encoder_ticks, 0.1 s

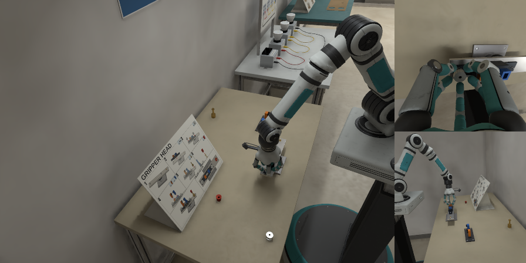R joints -45 28 120 -13 40 -170, 388 272 94, 2 -18 -98, -71 -70 11, 34, tips 0 -25 147, 23 -8 146, 14 20 147, -15 20 147, -25 -8 146. Torso joints 758. Base. Camera 113 1067 1004, 49 -59 -64, -82 -57 -9
1541,2362,3408,1899,2504,115,34,0,-25,147,23,-8,146,14,20,147,-15,20,147,-25,-8,146,758,0,0,2048

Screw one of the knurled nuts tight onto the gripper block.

1542,2365,3407,1898,2501,117,25,0,-19,147,19,-6,146,11,16,147,-11,15,147,-21,-7,147,758,0,0,2048
